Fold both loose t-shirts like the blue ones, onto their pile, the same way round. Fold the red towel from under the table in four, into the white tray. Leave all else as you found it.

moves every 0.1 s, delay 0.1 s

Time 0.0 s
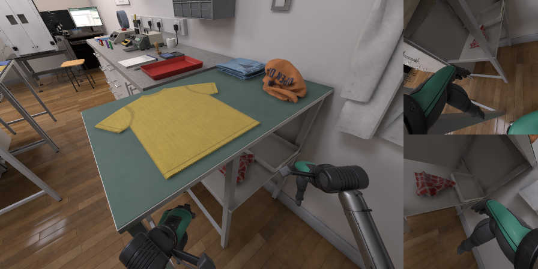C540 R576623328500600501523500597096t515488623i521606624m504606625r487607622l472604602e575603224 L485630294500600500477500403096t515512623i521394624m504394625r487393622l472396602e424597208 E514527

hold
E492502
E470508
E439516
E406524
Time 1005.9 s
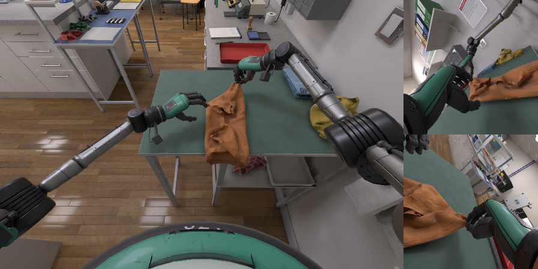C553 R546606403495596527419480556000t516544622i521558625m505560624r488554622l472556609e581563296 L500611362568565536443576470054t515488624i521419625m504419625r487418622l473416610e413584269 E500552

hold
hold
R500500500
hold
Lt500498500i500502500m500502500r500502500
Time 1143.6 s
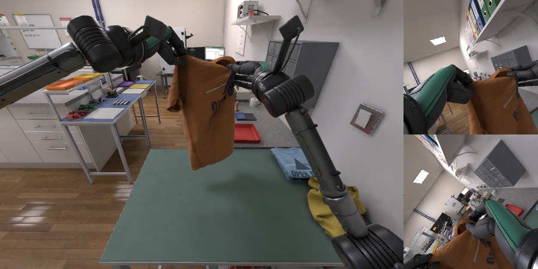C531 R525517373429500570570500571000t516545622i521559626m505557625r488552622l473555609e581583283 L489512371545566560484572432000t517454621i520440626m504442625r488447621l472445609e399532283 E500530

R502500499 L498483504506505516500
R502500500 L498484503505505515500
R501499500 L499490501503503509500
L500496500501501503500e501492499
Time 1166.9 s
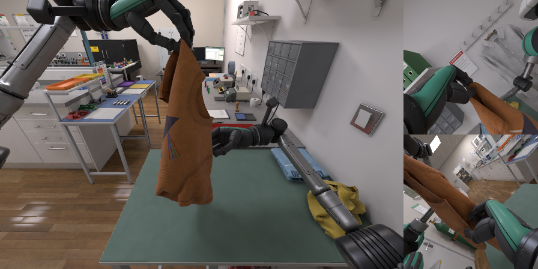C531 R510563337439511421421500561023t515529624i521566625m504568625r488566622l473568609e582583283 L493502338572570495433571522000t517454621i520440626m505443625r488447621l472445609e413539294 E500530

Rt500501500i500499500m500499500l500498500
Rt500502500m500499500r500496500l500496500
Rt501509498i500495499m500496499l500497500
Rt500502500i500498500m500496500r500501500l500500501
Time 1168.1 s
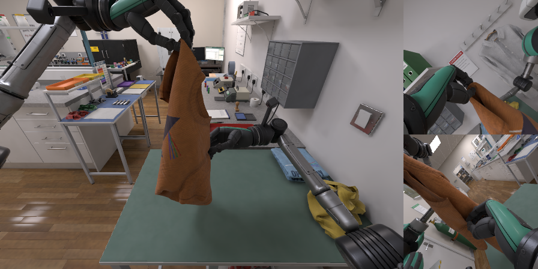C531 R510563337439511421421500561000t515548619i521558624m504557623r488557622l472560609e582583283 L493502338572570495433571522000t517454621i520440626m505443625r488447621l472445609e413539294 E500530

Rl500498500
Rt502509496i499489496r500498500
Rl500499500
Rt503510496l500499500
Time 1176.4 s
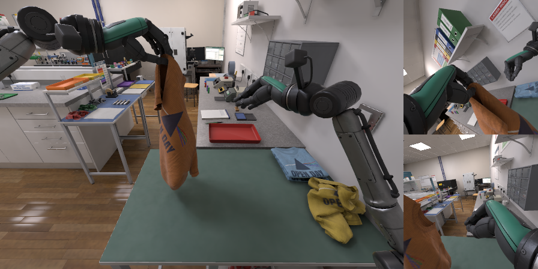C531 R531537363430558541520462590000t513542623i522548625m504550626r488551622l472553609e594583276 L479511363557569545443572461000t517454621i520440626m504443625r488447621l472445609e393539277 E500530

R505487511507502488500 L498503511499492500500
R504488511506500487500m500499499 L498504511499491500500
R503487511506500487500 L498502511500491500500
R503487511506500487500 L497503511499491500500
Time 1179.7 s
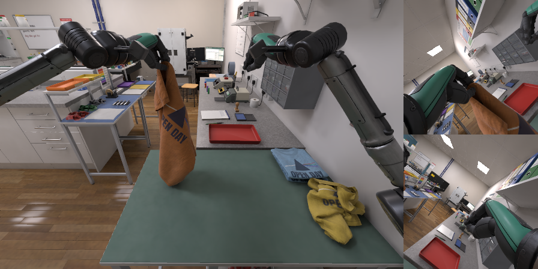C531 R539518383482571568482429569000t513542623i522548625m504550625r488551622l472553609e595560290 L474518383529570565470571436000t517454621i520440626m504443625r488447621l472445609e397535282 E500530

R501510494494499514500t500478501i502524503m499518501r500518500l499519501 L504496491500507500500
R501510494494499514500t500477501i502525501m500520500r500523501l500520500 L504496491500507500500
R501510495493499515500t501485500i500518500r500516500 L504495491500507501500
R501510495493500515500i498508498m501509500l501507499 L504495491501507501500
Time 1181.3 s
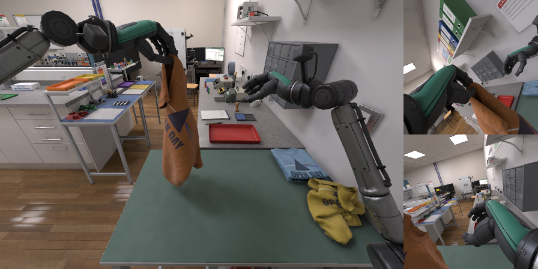C531 R538536373422547541528468590041t514519624i521574625m504574626r488575622l472577609e591585276 L482511368552570549445571456000t517454621i520440626m504443625r488447621l472445609e395535280 E500530

R499511494494499514500 L504496491501507500500
R500512495494499514500 L504496491501507500500
R500512495494499515500 L504495492500507501500
R500512494494499515500 L504496492500507501500
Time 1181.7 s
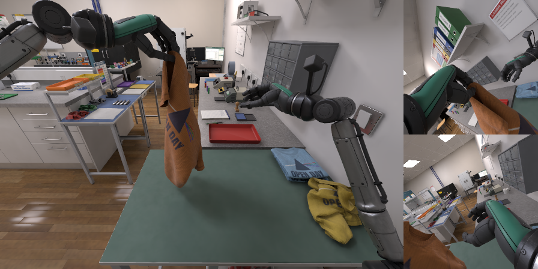C531 R537540371414535537532481593041t514519624i521574625m504574626r488575622l472577609e589589273 L484509364556570544441571462000t517454621i520440626m505443625r488447621l472445609e396536280 E500530

R500512494494499514500 L504496492501507500500
R499511494494498513500 L504496491501507500500
R498510494496493508500 L504496490501508500500
R496509494498488503500 L503497490500510500500
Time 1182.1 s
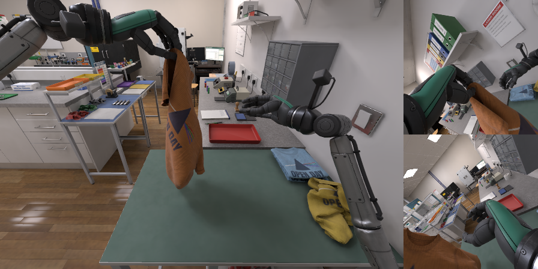C531 R537545369407519533533497594041t514519624i521574625m504574626r488575622l472577609e585595267 L486508361560570539437571470000t517454621i520440626m504443625r488447621l472445609e397537282 E500530

R497508495499486501500 L503497490500510500500
R497507495500485501500 L504497490501510500500
R496507494500484501500 L504497490501510500500
R496507494500484501500 L503497489501510500500
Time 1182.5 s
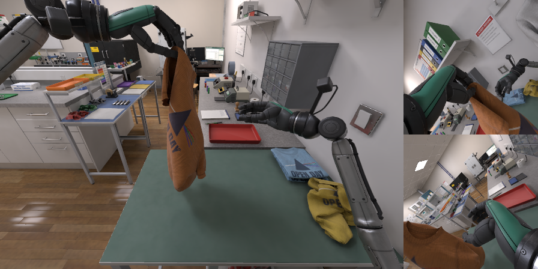C531 R535549365402516513513500599041t514519624i521574625m504574626r488575622l472577609e587594267 L488506356565570530433571480000t517454621i520440626m505443625r488447621l472445609e400539284 E500530

R496507494500485501500 L503497489501510500500
R496507494500485501500 L503497490501510500500e506500505
R495508494499485501500 L503497490501510500500e506499505
R495508494499485501500 L503497489501510500500e507499506
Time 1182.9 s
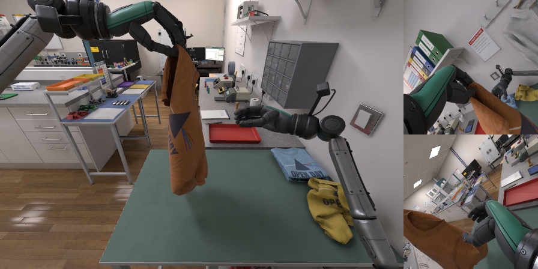C531 R533552361402514487487500599041t514519624i521574625m504574626r488575622l472577609e586591272 L489505351569569520430572493000t517454621i520440626m505443625r488447621l472445609e403539287 E500530

R495507494500485501500 L503497489500510500500e508498507
R495507494500485501500 L504497490500510500500
R495508494500485501500 L504497490501510500500
R495507494500485501500 L503497489501510500500
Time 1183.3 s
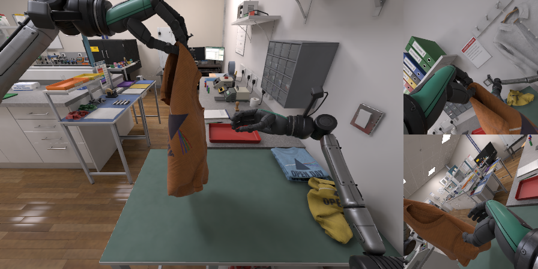C531 R531555358406512468467500595041t514519624i521574625m504574626r488575622l472577609e585589276 L491504346571569511430571503000t517454621i520440626m505443625r488447621l472445609e406539289 E500530

R494507494500484501500 L503497489501510500500
R494507493500484501500 L504497490501510500500
R494507493500485501500 L504497490501510500500
R495506494500486501500 L504497490501510500500
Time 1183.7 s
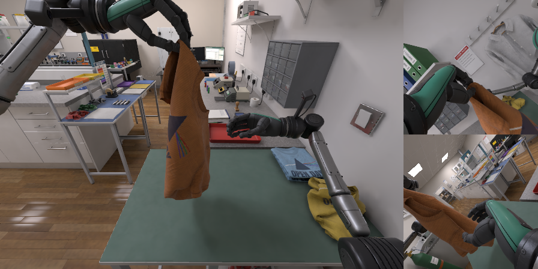C531 R529558355416511446446499584041t514519624i521574625m504574626r488575622l472577609e582585282 L492503341572569502431571515000t517454621i520440626m505443625r488447621l472445609e410539292 E500530

R497504496500491500500 L502498494500506500500
hold
L500499499
hold
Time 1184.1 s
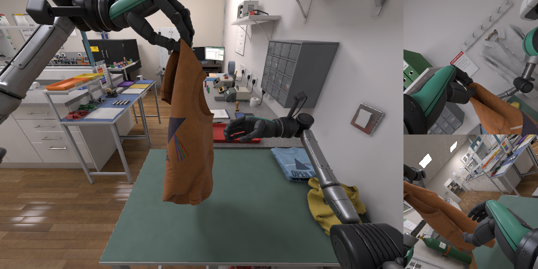C532 R528560353424510435435499576041t514519624i521574625m504574626r488575622l472577609e579581285 L493502338572569495433571521000t517454621i520440626m505443625r488447621l472445609e412538293 E500530

hold
hold
R500501501
hold
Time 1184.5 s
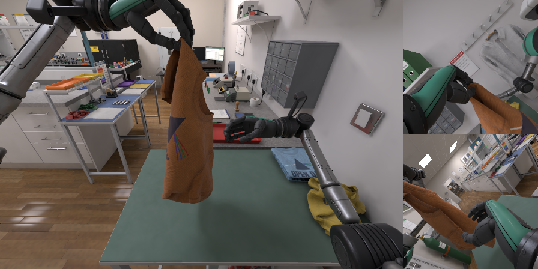C531 R528560353424510436435499576041t514519624i521574625m504574626r488575622l472577609e579581285 L493502338572569495433571521000t517454621i520440626m505443625r488447621l472445609e412538293 E500530

hold
hold
hold
hold
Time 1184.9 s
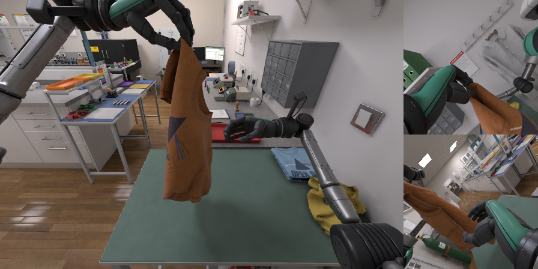C531 R528560353424510436435499576041t514519624i521574625m504574626r488575622l472577609e579581285 L493502338572569495433571521000t517454621i520440626m505443625r488447621l472445609e412538293 E500530

hold
hold
hold
hold
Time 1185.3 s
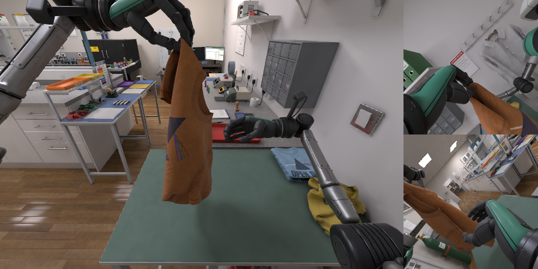C531 R528560353424510436435499576041t514519624i521574625m504574626r488575622l472577609e579581285 L493502338572569495433571521000t517454621i520440626m505443625r488447621l472445609e412538293 E500530

hold
hold
hold
hold
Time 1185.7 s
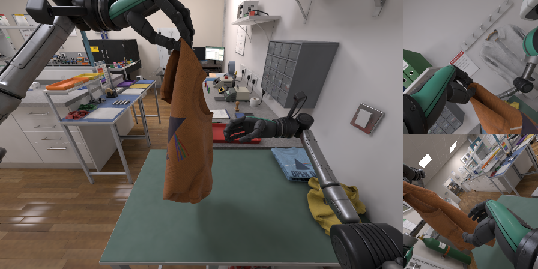C531 R528560353424510436435499576041t514519624i521574625m504574626r488575622l472577609e579581285 L493502338572569495433571521000t517454621i520440626m505443625r488447621l472445609e412538293 E500530

hold
hold
hold
hold
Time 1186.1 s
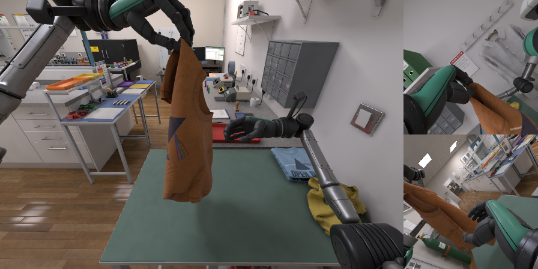C531 R528560353424510436435499576041t514519624i521574625m504574626r488575622l472577609e579581285 L493502338572569495433571521000t517454621i520440626m505443625r488447621l472445609e412538293 E500530

hold
hold
hold
hold
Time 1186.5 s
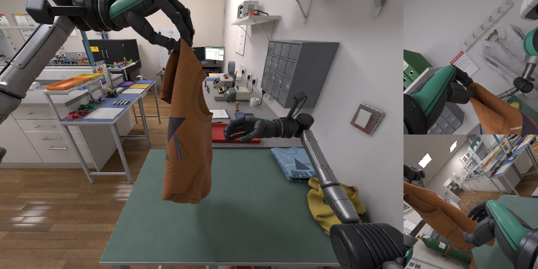C531 R528560353424510436435499576041t514519624i521574625m504574626r488575622l472577609e579581285 L493502338572569495433571521000t517454621i520440626m505443625r488447621l472445609e412538293 E500530

hold
R491500496499496500500t501503501i500496500m500496500r500497500l500496500
R483501492499491500500t501504501i500495500m500494500r500495500l500494500
R479501491500489500500t500505500i500495500r500495500
R479501492500490499500t500502500i500499500m500499500r500496500
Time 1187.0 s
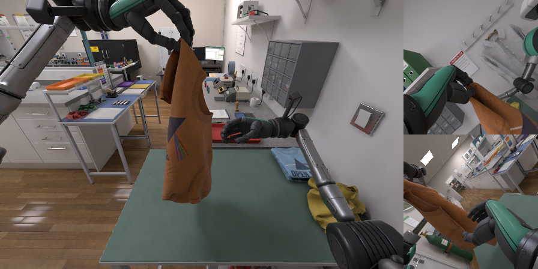C531 R524561351430510429429500570033t515521625i521570625m504570626r488571622l472572609e576580287 L493502338572569495433571521000t517454621i520440626m505443625r488447621l472445609e412538293 E500530

R479501491500490499500t500506498i499497499m500498499r500498500e493491508
R481501491500490500500t500502500i500499500m500499500e496491507
R487501490500494500500t500502500i500498500m500499500e498498501
R492501489500498500500t500505499i500497499m500498499e501507495
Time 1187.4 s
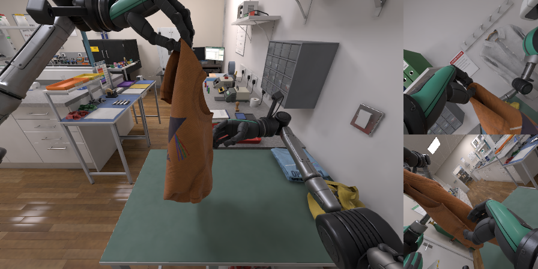C531 R516561347440510420420500560027t515526624i521568625m504568625r488569622l472571609e574577290 L493502338572569495433571521000t517454621i520440626m505443625r488447621l472445609e412538293 E500530

R494501488t500500501i500501500m500501500
R495501488t500499500m500501500 L500500499
R495500489i500502501
R494501489
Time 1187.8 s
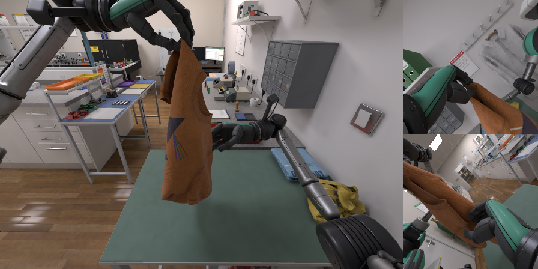C531 R513562341442510419419500558027t515526624i521568625m504568625r488569622l472571609e574582286 L493502338572569495433571521000t517454621i520440626m505443625r488447621l472445609e412538293 E500530

R494501489t500499500
R495501489
R497500493
hold
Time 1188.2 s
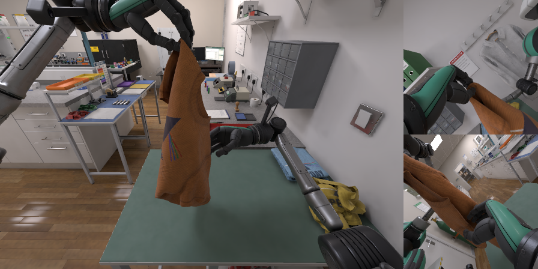C531 R511563337442510419419500559028t515525624i521568626m504568625r488569622l472571609e575585284 L493502338572569495433571521000t517454621i520440626m505443625r488447621l472445609e412538293 E500530

R500500500
hold
hold
hold
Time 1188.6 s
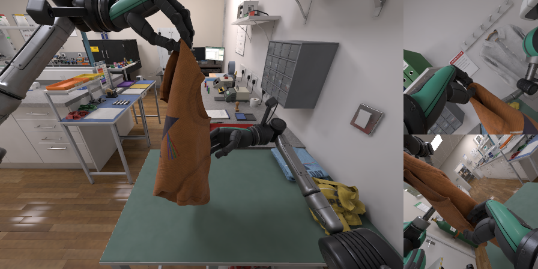C531 R510563337442510419419500559028t515525624i521568626m504568625r488569622l472571609e575585283 L493502338572569495433571521000t517454621i520440626m505443625r488447621l472445609e412538293 E500530

hold
hold
hold
hold
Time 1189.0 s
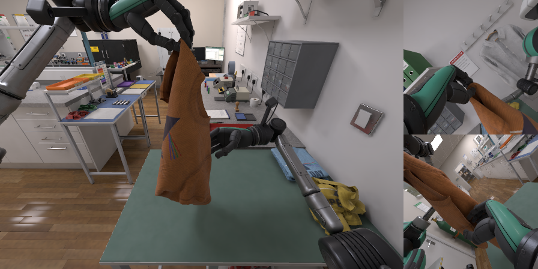C531 R510563337442510419419500559028t515525624i521568626m504568625r488569622l472571609e575585283 L493502338572569495433571521000t517454621i520440626m505443625r488447621l472445609e412538293 E500530

hold
hold
hold
hold
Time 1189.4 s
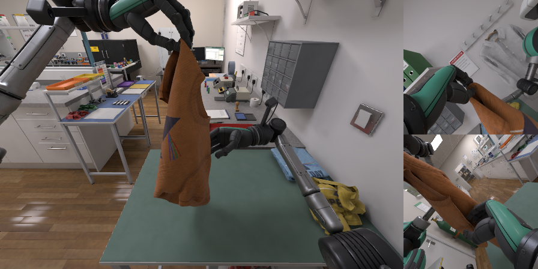C531 R510563337442510419419500559028t515525624i521568626m504568625r488569622l472571609e575585283 L493502338572569495433571521000t517454621i520440626m505443625r488447621l472445609e412538293 E500530

hold
hold
hold
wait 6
R499500496500497500500
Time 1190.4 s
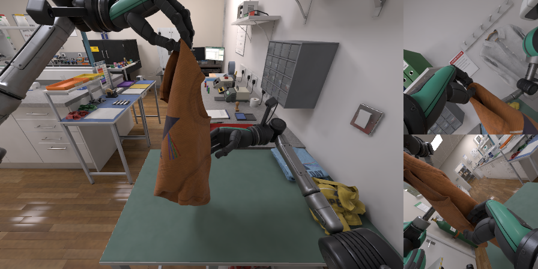C531 R510563337442510419419500559028t515525624i521568626m504568625r488569622l472571609e575585283 L493502338572569495433571521000t517454621i520440626m505443625r488447621l472445609e412538293 E500530

R498500493500495500500
R498500491500494500500
R498501491500494500500
R498501491500494500500
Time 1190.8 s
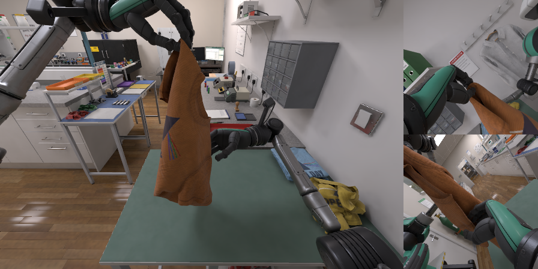C531 R510563334448510415415500553028t515525624i521568626m504568625r488569622l472571609e574585284 L493502338572569495433571521000t517454621i520440626m505443625r488447621l472445609e412538293 E500530

R499500492500494500500
R499500495
hold
hold
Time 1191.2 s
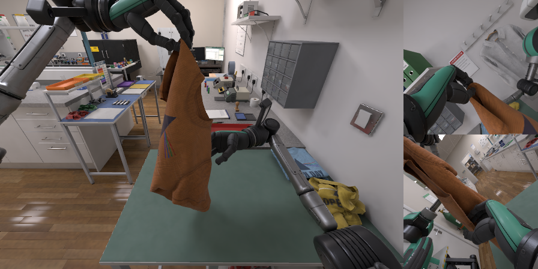C531 R510563331453510412412500547028t515525624i521568626m504568625r488569622l472571609e573585284 L493502338572569495433571521000t517454621i520440626m505443625r488447621l472445609e412538293 E500530

hold
hold
R500499499
hold
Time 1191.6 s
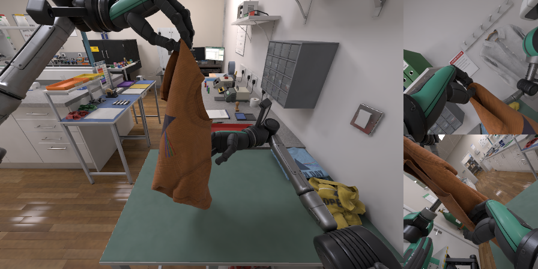C531 R509563331453510412412500547028t515525624i521568626m504568625r488569622l472571609e573585284 L493502338572569495433571521000t517454621i520440626m505443625r488447621l472445609e412538293 E500530

R500499499
hold
hold
hold
hold
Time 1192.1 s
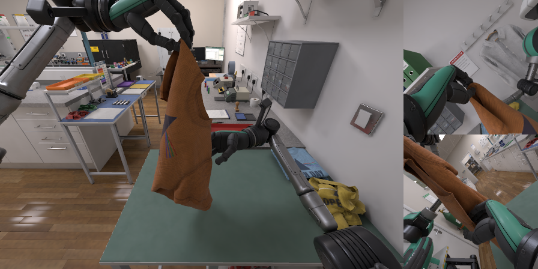C531 R509563331453510412412500547028t515525624i521568626m504568625r488569622l472571609e573585284 L493502338572569495433571521000t517454621i520440626m505443625r488447621l472445609e412538293 E500530

hold
hold
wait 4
Ri500499500r500497500l500497500
Rt500505499i500496499m500499500r500494500l500494500
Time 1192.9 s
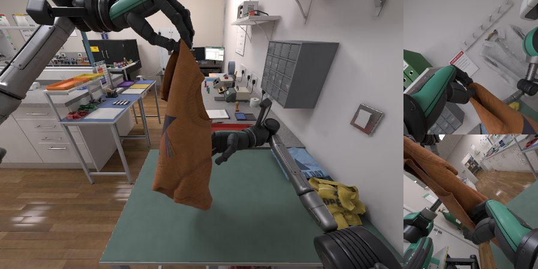C531 R509563331453510412412500547028t515525624i521568626m504568625r488569622l472571609e573585284 L493502338572569495433571521000t517454621i520440626m505443625r488447621l472445609e412538293 E500530

Rt500501500i500498500r500499500l500499500
Rt500502500i500498500r500497500l500497500
Rt501507498i500496499m500498499r500497500l500497500
Rt500499500i500499500m501500500r500499500l500499500
Rt500504500i500497500m500498500r500497500l500497500
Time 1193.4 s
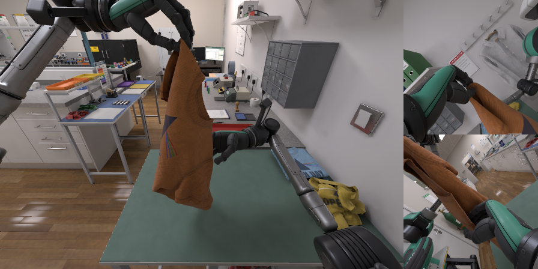C531 R509563331453510412412500547019t515531623i521563625m504567625r488563622l472565609e573585284 L493502338572569495433571521000t517454621i520440626m505443625r488447621l472445609e412538293 E500530

Rt499499502i500500501m500497501r500501500l500501500
Rt500504500i500498500m500499500r500498500l500498500
Rt500499500i500501500m500499500r500502500l500502500
Rt500501500i500499500r500498500l500498500
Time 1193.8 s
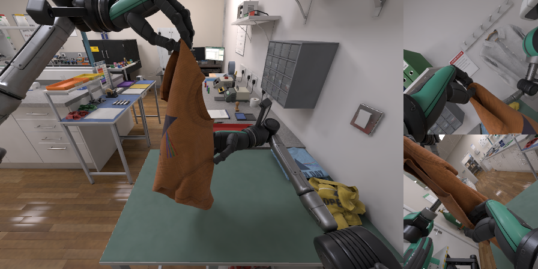C531 R509563331453510412412500547017t515532624i521562625m504565625r488562622l472564609e573585284 L493502338572569495433571521000t517454621i520440626m505443625r488447621l472445609e412538293 E500530

Rt500504499i500497499m500498500r500496500l500496500
Rt500501500i500498500m500497500r500499500l500499500
Rt500504499i500498499m500499499r500497500l500497500
Rt500499501i500500501m500499500r500499500l501500500
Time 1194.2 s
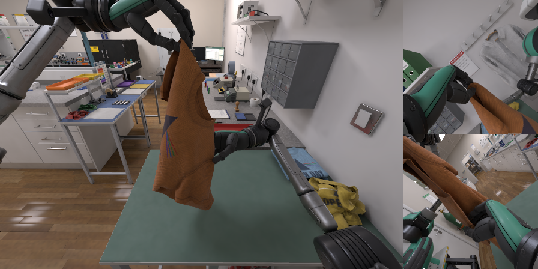C531 R509563331453510412412500547013t515534624i521561625m504563625r488560622l472562609e573585284 L493502338572569495433571521000t517454621i520440626m505443625r488447621l472445609e412538293 E500530

Rt500501500i500499500r500497500l500497500
Rt501509497i500495498m500497499
Rt502519493i499489496m500494498r500497500l500497500
Rt503523491i499488496m500493498
